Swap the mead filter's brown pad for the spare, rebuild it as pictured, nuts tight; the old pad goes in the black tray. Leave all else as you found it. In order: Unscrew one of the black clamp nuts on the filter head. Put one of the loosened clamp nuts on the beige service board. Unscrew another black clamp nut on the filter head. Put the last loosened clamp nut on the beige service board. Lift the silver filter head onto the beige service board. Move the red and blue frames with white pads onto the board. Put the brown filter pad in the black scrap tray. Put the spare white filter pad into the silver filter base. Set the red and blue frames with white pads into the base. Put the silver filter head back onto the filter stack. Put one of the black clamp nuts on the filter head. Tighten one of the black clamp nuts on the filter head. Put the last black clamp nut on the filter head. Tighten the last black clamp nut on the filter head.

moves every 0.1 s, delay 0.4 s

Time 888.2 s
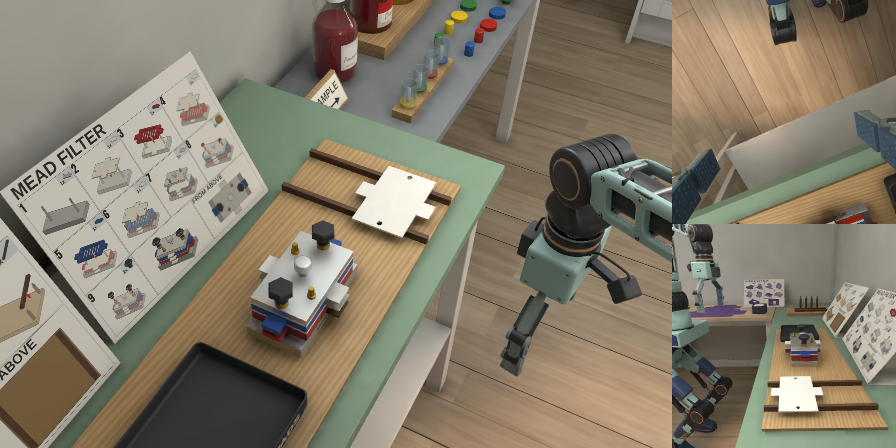C547 R568704391500600500438500421138e601614311

hold
B502499500
B506495500
B511490500
B517485500
B523480500
B528476500
B532472500
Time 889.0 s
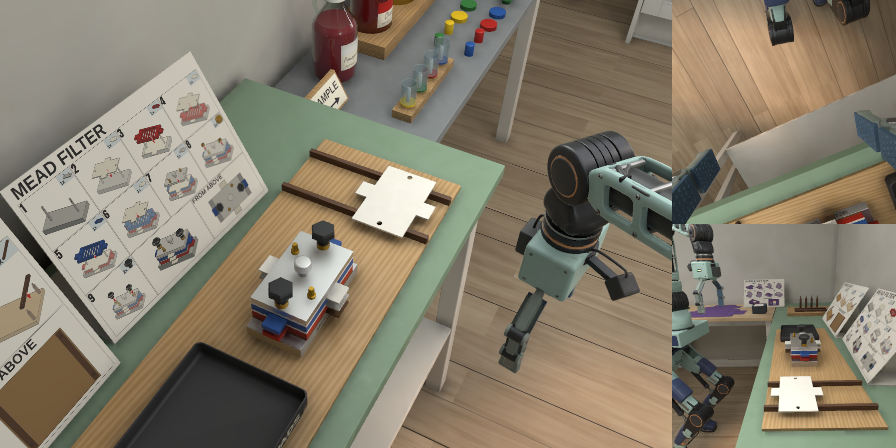C547 R568704394500600500438500421138e600614314

B536470500
B539467499
B541465499
B541464500
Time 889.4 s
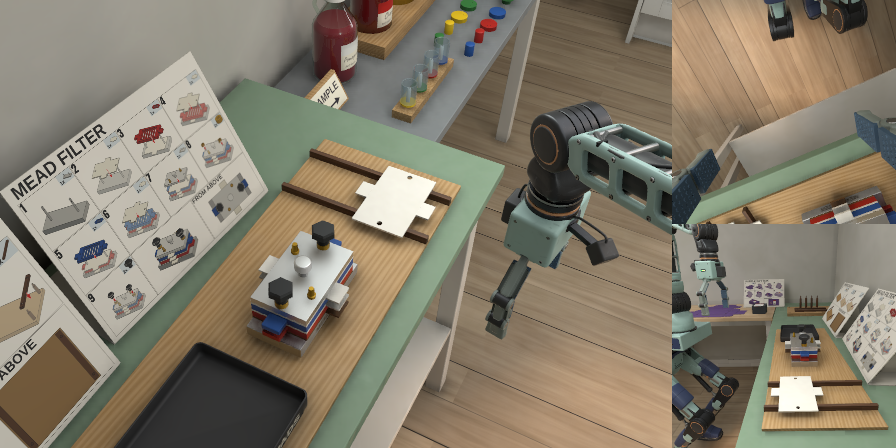C547 R565704409500600500438500421138e597614329

B542464500
B543464500
B542464500
B539466500
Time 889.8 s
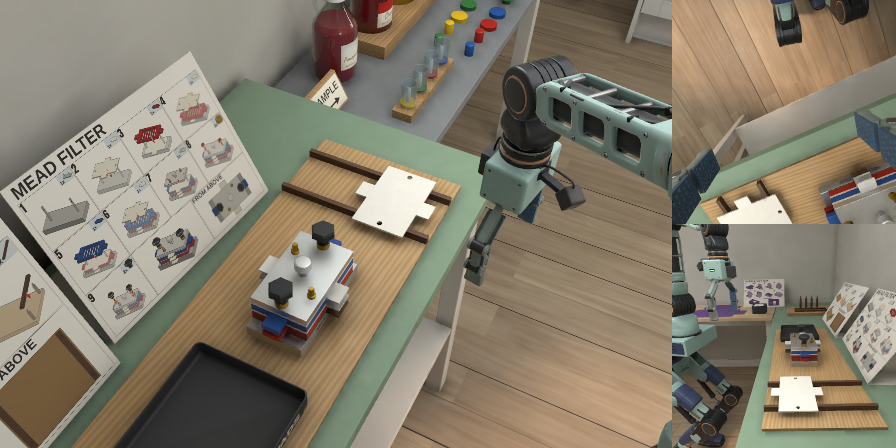C547 R560704432500600500438500421138e592614352

B537468500
B533472499
B530475499
B525479500
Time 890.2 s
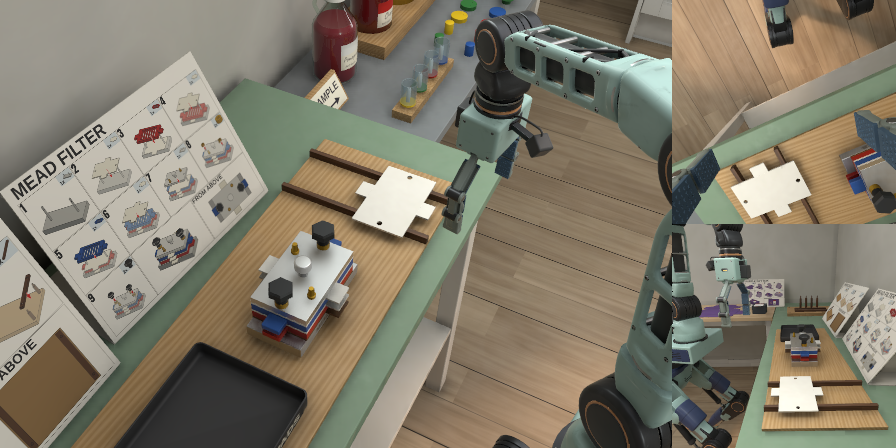C547 R555704456500600500438500422138e588614376

B519483500
B514487500
B509492500
hold
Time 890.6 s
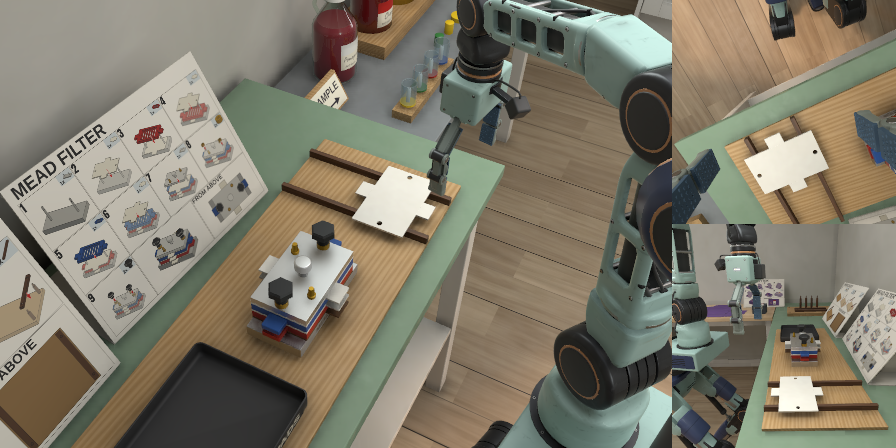C547 R552704473500600500438500422138e584614393

hold
R499500499500501500460
R495500498500507500460
R489500496500515500460
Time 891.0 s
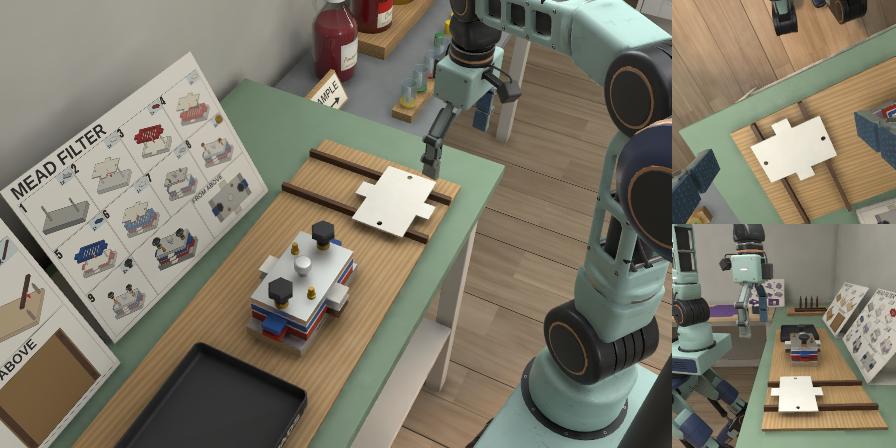C547 R551704479500600500438500422138e583614399

R480501491500529500460
R470501488500543500460
R464501485500550500460
R463501485500553500462
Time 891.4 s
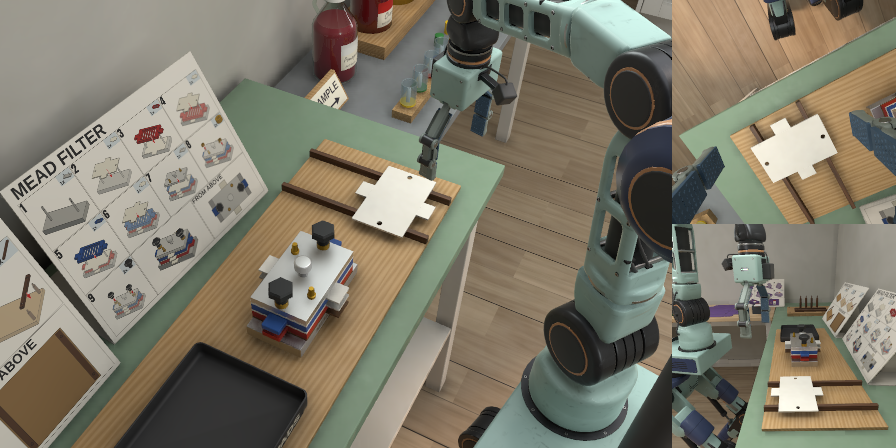C547 R548704477500600500429500429119e583614399

R463501484500554501500
R462501484500554501500
R462501484500554501500
R463501485500554501500
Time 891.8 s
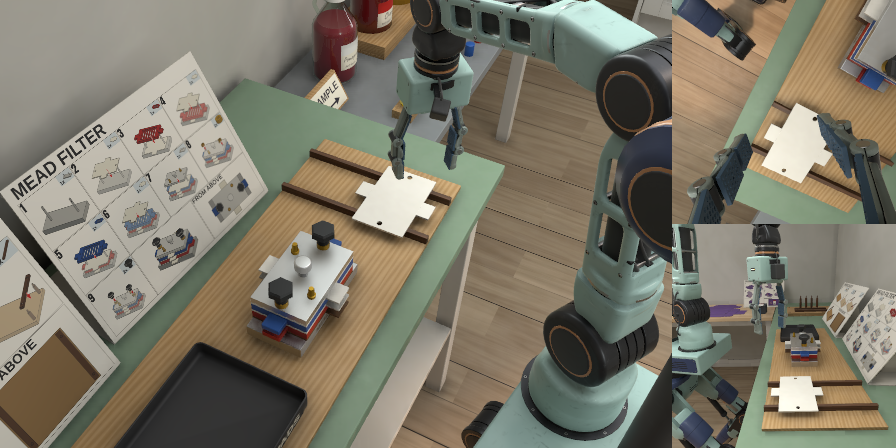C547 R534705471501600500400501494061e580614400

R462501484500556501500
R461501484499557501500
R462501484499555501500
R465501486500551501500
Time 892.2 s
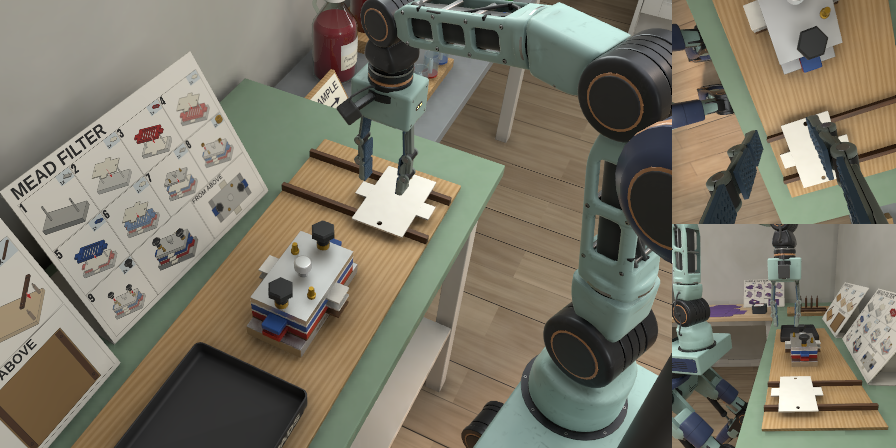C547 R517705464501600500428500569053e576615402

R473501489500540500500
R482501493500526500500
R491500497500513501500
hold
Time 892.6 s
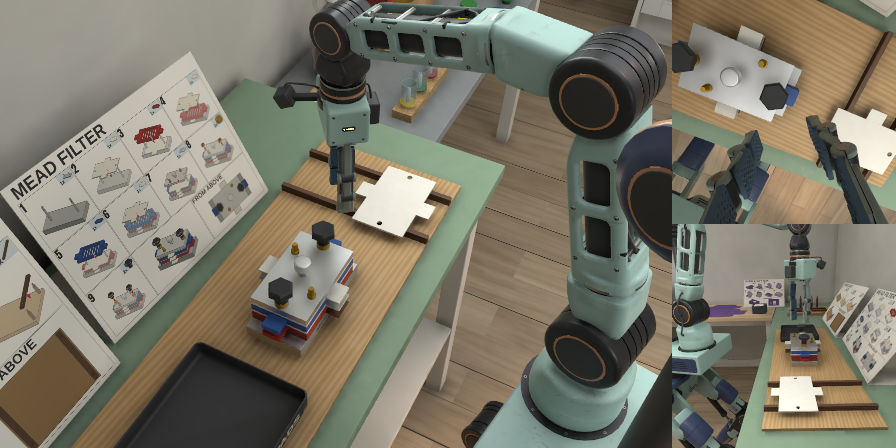C547 R501705458500600500502500600053e568617405

R500500500
hold
hold
R501504500500503500500
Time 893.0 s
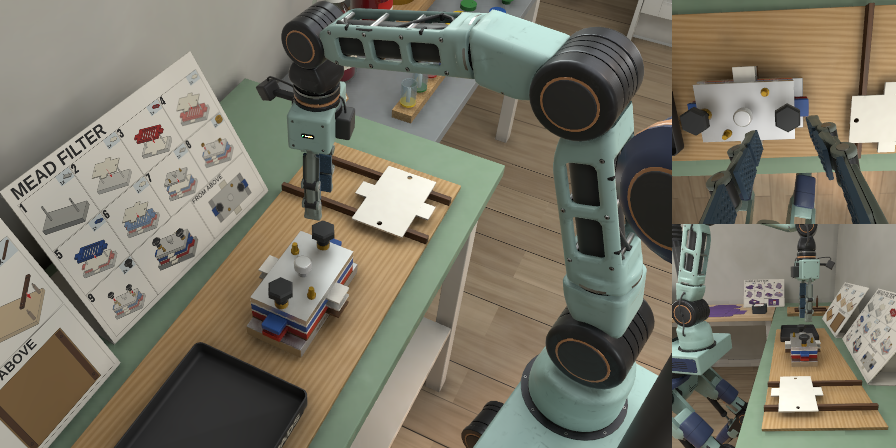C547 R496706456500600500526500596053e566617405

R502509500500506500500
R503519501500510500500
R503528502500515500500
R503533502500513500500
R502531501500506500500
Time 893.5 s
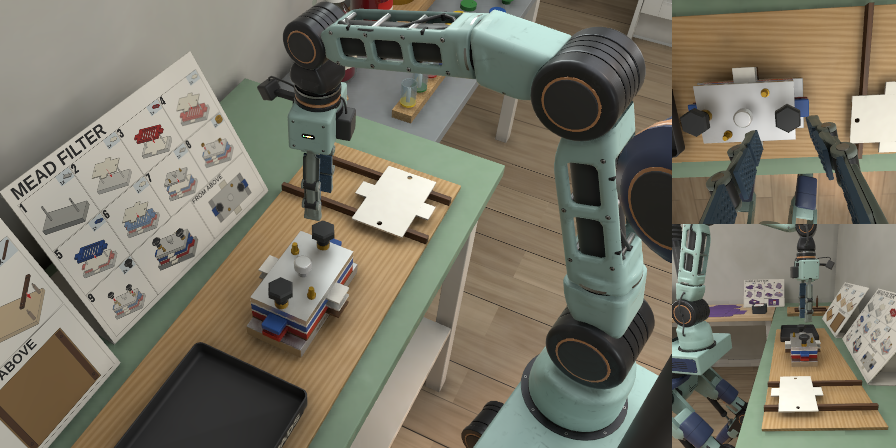C547 R496707456500600500529500596053e566617405

R501525500500502500500
R499516500
R500508500
hold
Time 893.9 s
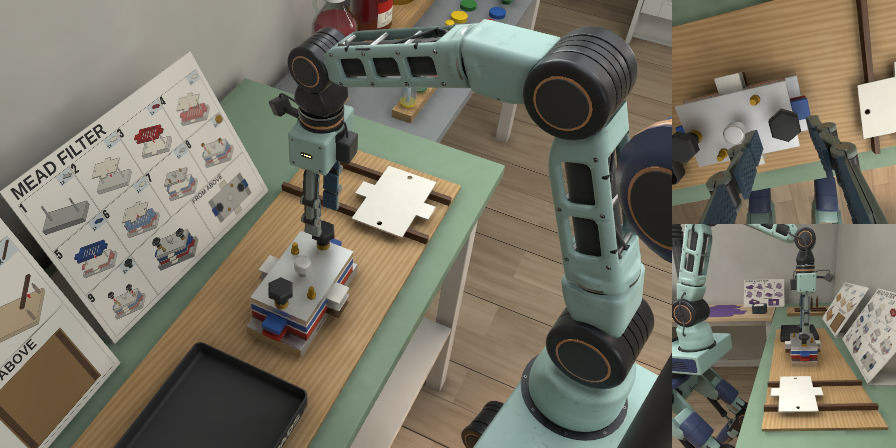C547 R497719456500600500545500589053e563618407

hold
R500500500501500501460
R500500500500500500460
R500500500500500500460
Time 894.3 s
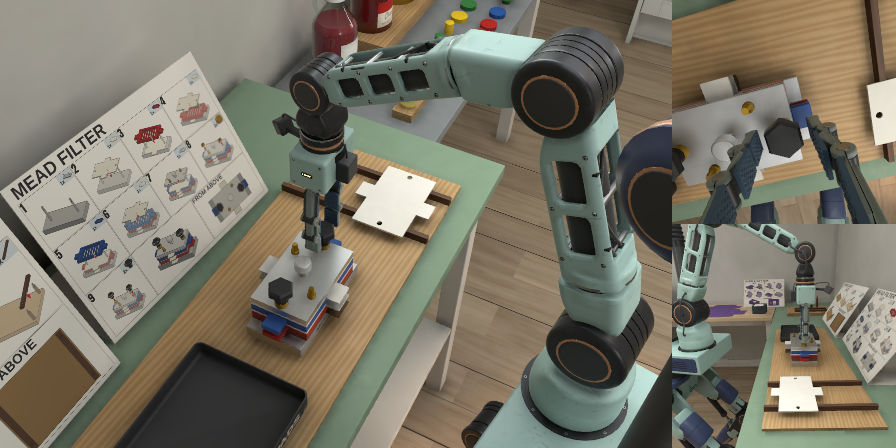C547 R497725456500600500546500589053e561619408

R499500500500500500460
R500500500500500500490
R500500500500500500490
R500500500500500500490
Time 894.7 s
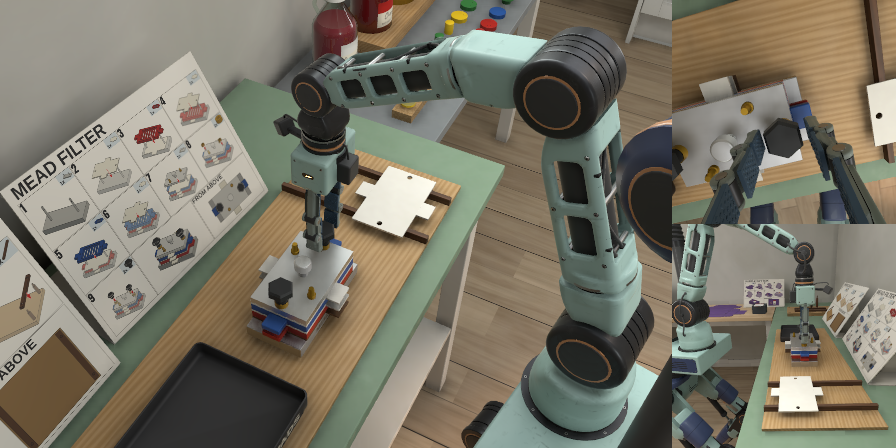C547 R497725456500600500546500589037e562619408

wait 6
R500500501
hold
hold
R500500501500476500500
R500500501501451500500
R500500501501443500500
R500500501501443500500
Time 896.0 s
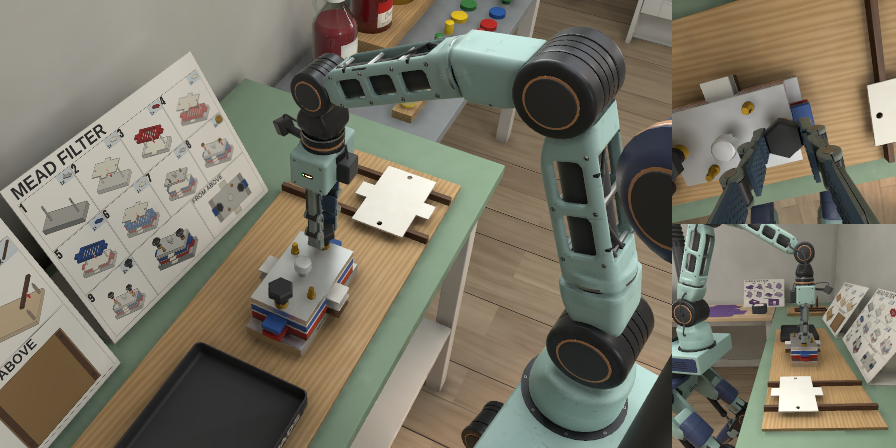C547 R497725456500600500546500589035e562619408

R500500501501442500500
R500500502501442500500
R500500502501443500500
R500500502501443501500e506500506
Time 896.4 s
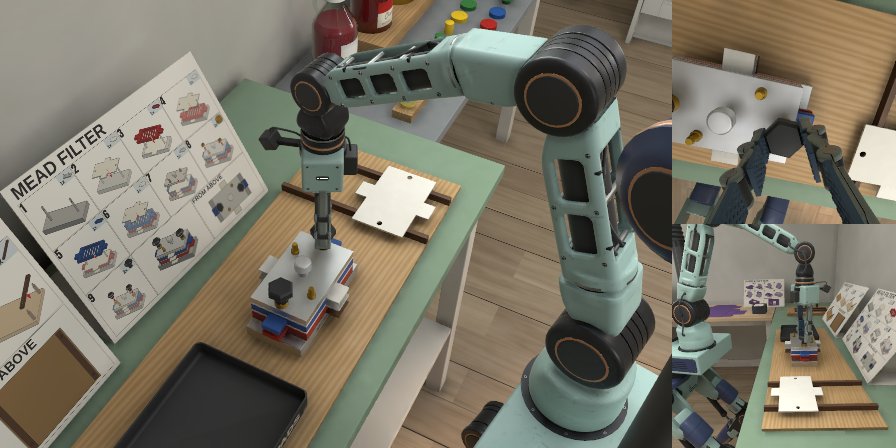C547 R497725456500600500479500598035e563619410

R500500502501442501500
R500500502501441501500
R500500502501441501500
R500500502501443501500
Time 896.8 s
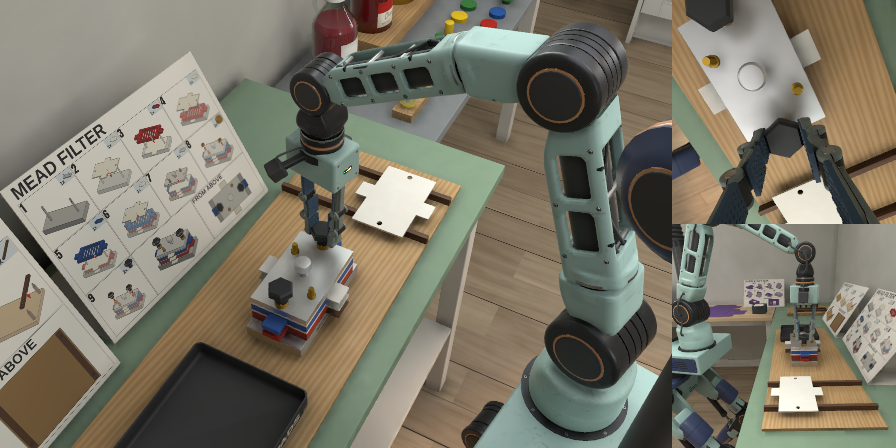C547 R497725456500600499411501546035e564619412

R500500502501443501500
R500500502501443501500
R500500502501442501500
R500500502500442501500e507501508
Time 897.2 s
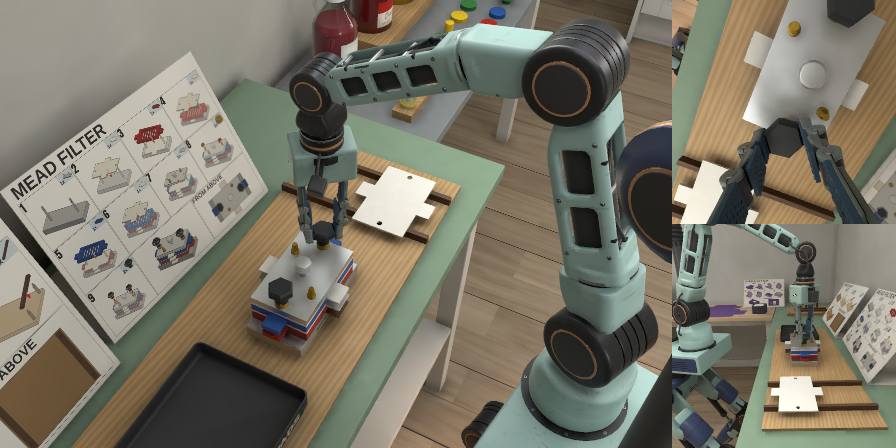C547 R497725456501600500409501460035e565620414

R500500502500442501500
R500500502500442501500
R500500502500443501500
R500500502500442501500
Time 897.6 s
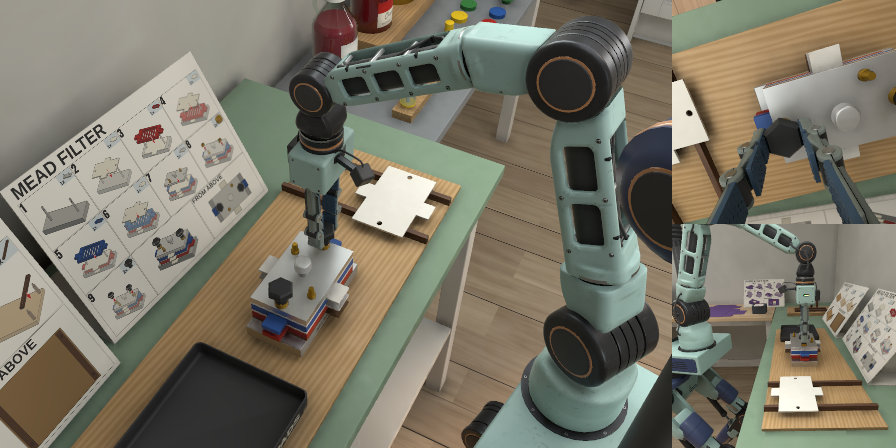C547 R497725456501600500473500404035e567620417

R500500502500442501500
R500500502500442501500e508503512
R500500502500442500500
R500500502500442500500
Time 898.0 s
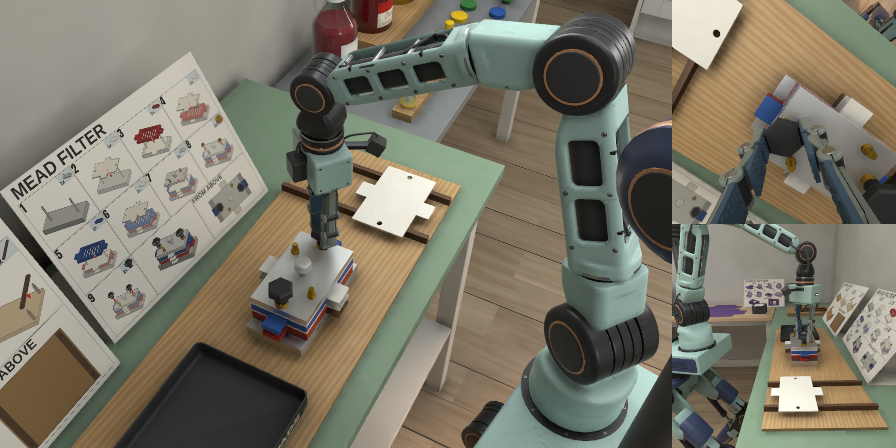C547 R497725456500600500557500418035e569620420

R500500502500443500500
R500500502500443500500
R500500502500442500500
R500500502500446500517
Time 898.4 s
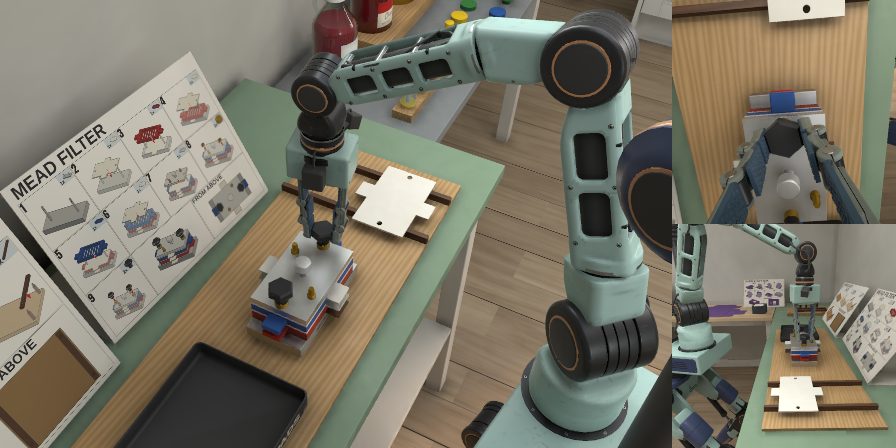C547 R497725456500600500600500493035e572622424

R500500502500467500500
hold
R500500499500499500500
hold
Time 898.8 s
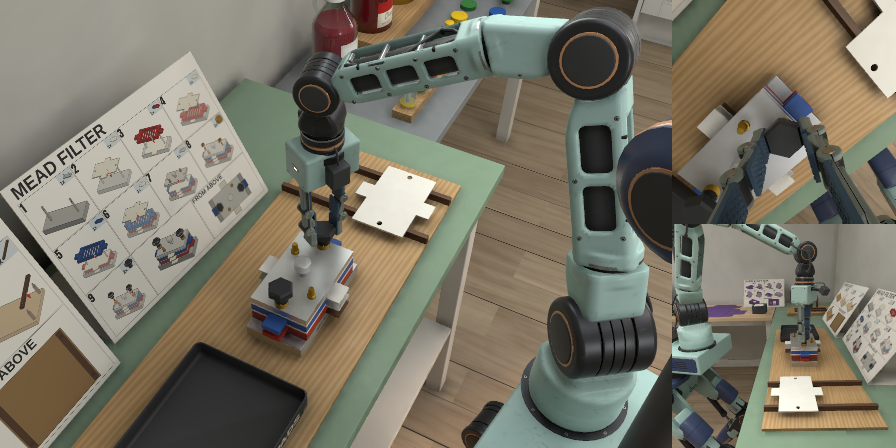C547 R497725456500600500570500572035e575624430

R501500500500500500500
hold
R500500500
hold
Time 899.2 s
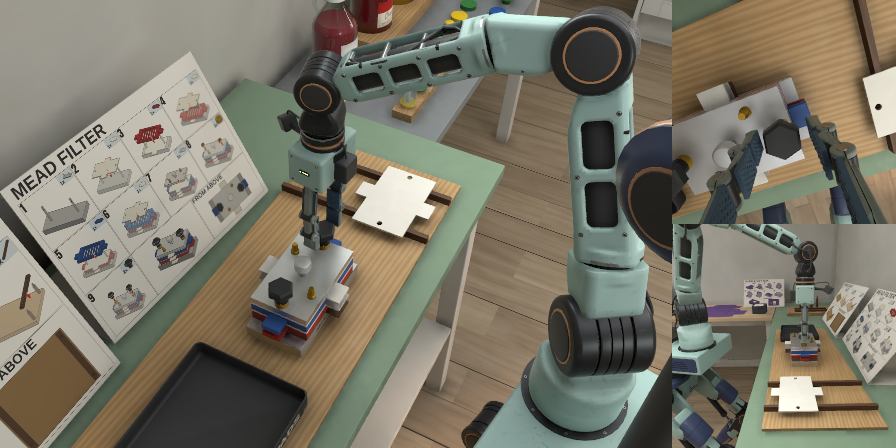C547 R497725457500600500555500584052e576624431

R500500500500504500500
R500500500500525500500
R500501499500547500500
R499500499500557500500
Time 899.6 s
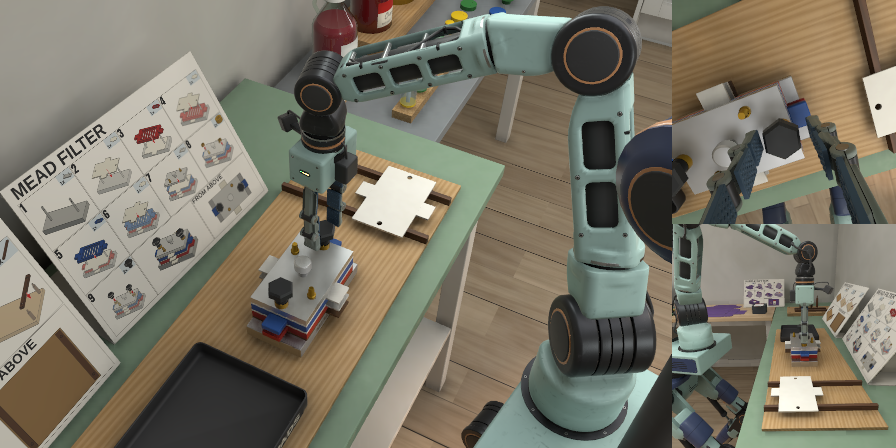C547 R497725457500600500555500584052e576624431

R500500500500557500500
R500500500500557500500
R500500500500558500500
R500500500500558500500
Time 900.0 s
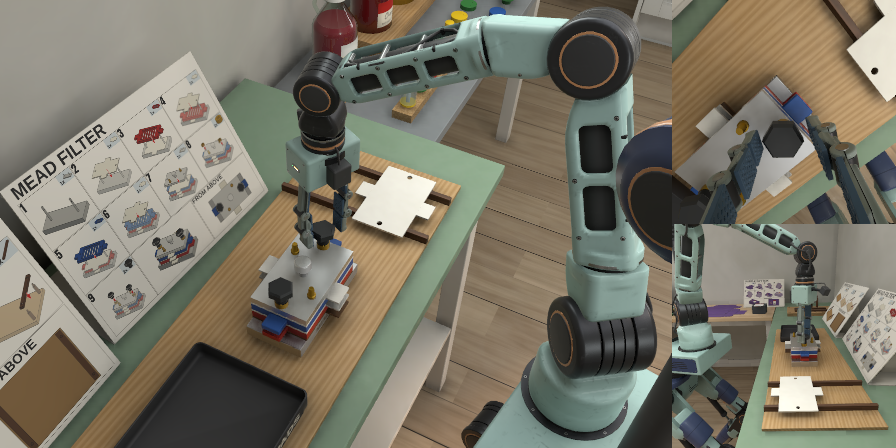C547 R497725456500600500592500538052e573622426

R500500500500558500500e496498493
R500500500500559500500
R500500500500557500500
R499500499500557501500
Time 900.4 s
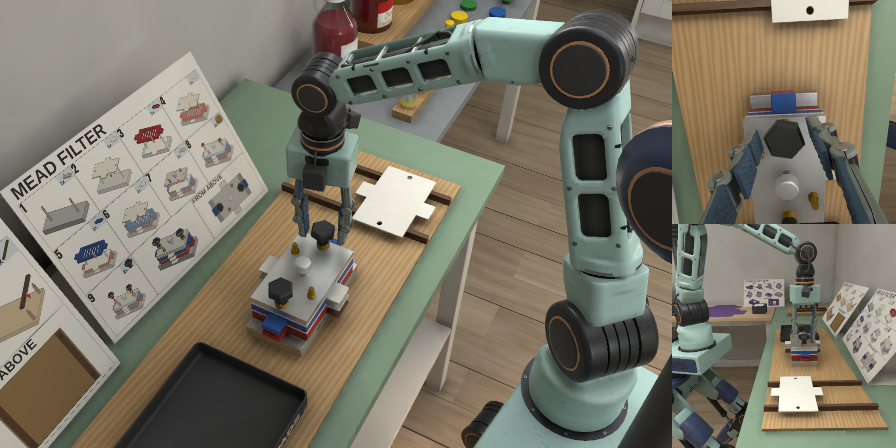C547 R497725456500600500588500453052e570621421

R499500500500559501500
R500500500499558500500
R500500500499557500500
R500500500500557500500
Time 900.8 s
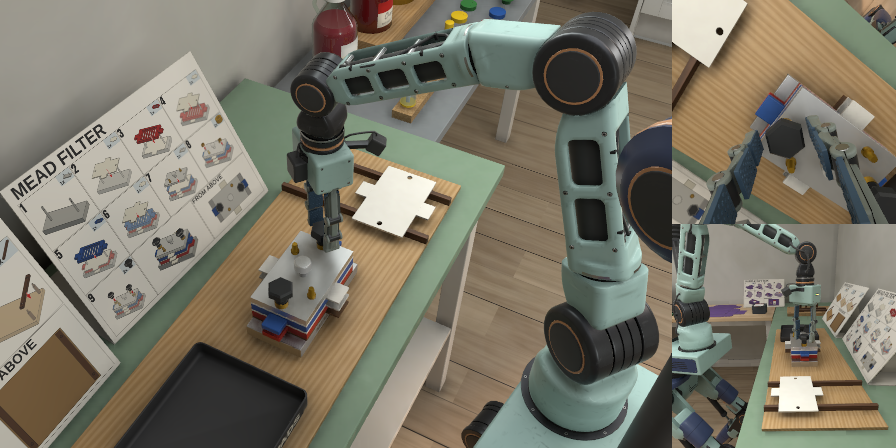C547 R497725456500600500519501402052e568620417

R500500500500557500500
R500500500500559500500
R500500500500559500500
R500500500500558500500
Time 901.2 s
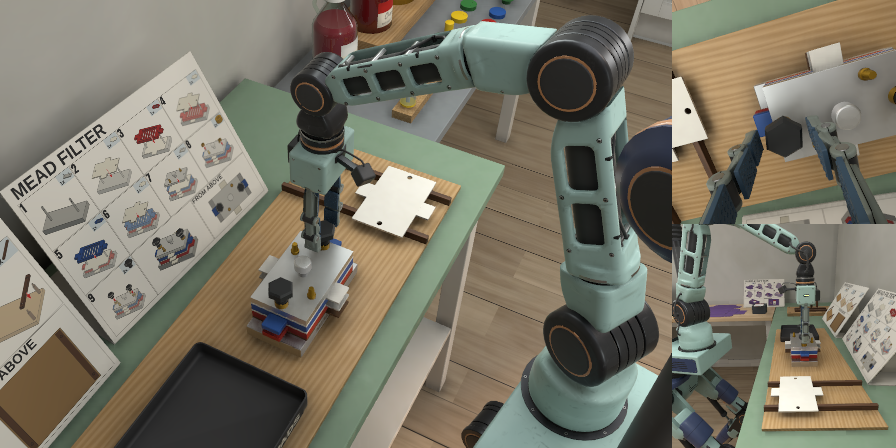C547 R497725456500600500436500423052e566619415

R500500500500557500500
R500500500500558500500
R500500499500558501500e499500498
R500500499500557501500
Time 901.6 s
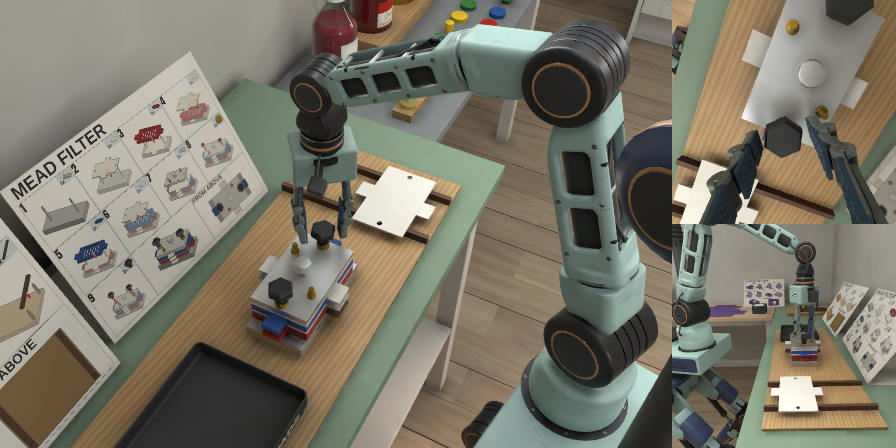C547 R497725456500600500400500502052e564619412

R500500500500555500460
R499500500500533500460
R500501500500511500460
R501500500500502500460
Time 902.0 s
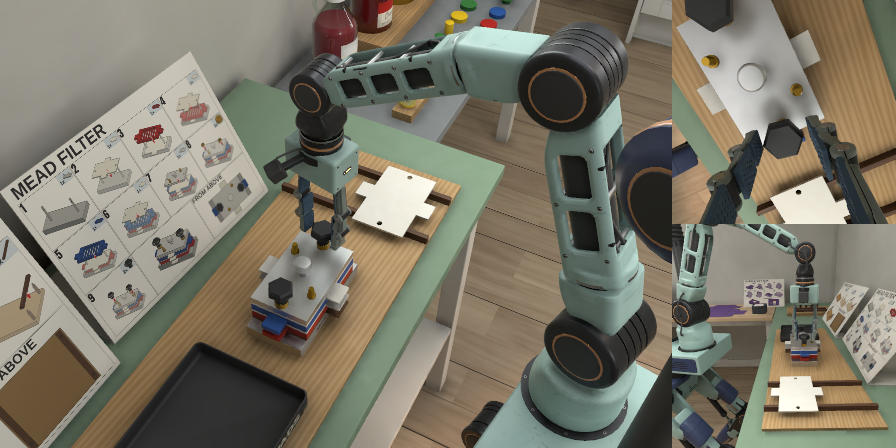C547 R497725456500600500439500579052e564619410

R500500501500500500464
hold
R500500501500495500500
R500500501500475500500
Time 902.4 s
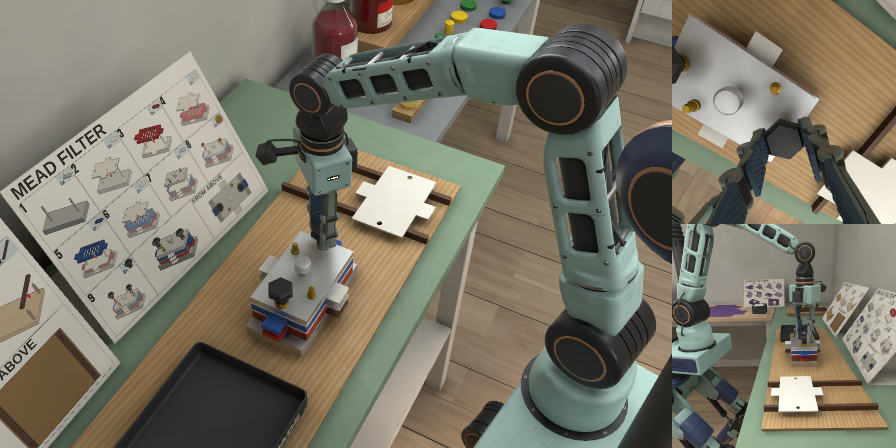C547 R497725456500600500465500594035e563619410

R500500501500453500500
R500500501500444500500
R500500501500442500500
R500500501501441500500
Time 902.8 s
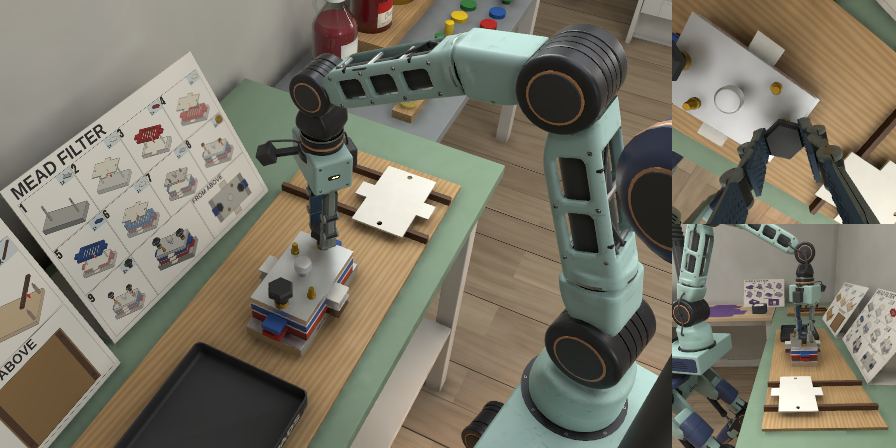C547 R497725456500600500450500587035e563619410

R500500501501442500500
R499500501501442500500
R499500502501441500500
R499500502501441500500e505501508
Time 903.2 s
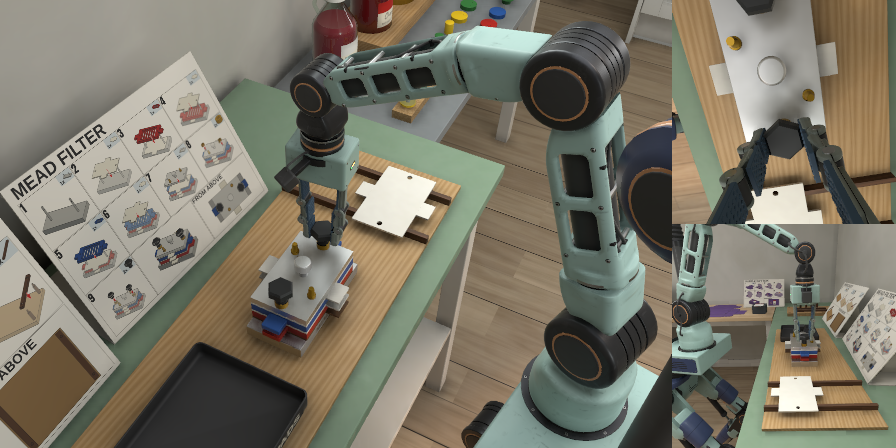C547 R497725456500600500402500517035e564619412

R499500501501442500500
R499500501501441500500
R498500501501441500500
R498500501501441500500
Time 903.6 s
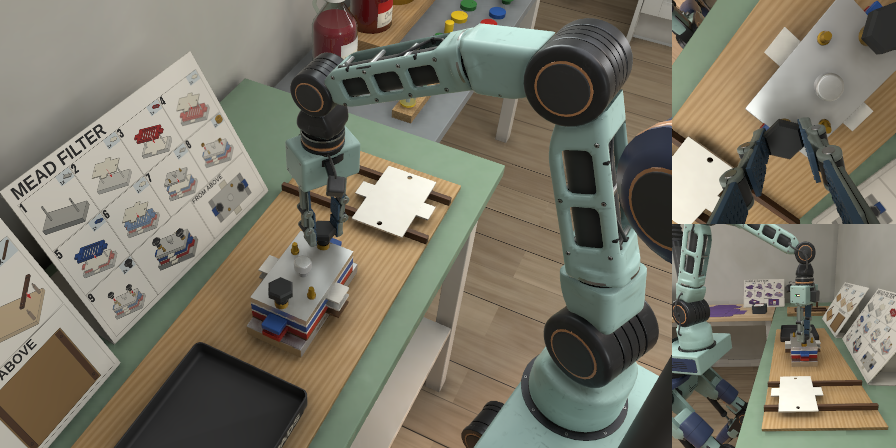C547 R497725456500600500424500435035e566619414

R498500501501442500500
R498500501501441500500
R498500500501440500500
R498500500501441500500e507502510
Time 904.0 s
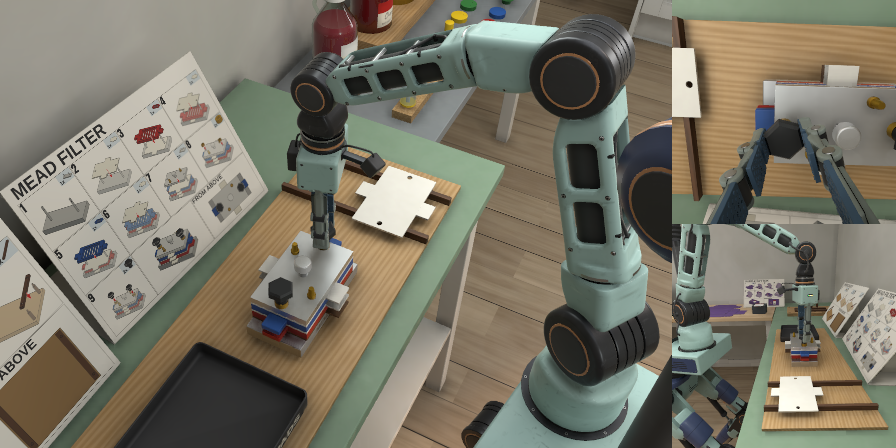C547 R497725456500600500503500400035e568620417

R499500500500442500500
R499500500500441500500
R499500500500441500500
R499500500500442500500
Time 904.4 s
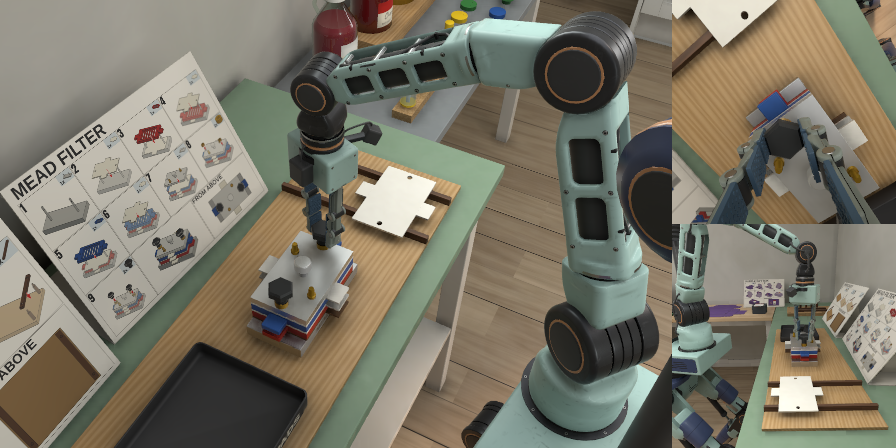C547 R497725456501600500580500439035e570621421

R500500500500443500500
R500500500500442500500
R500500500500446500517e509507516
R500500500500467500500
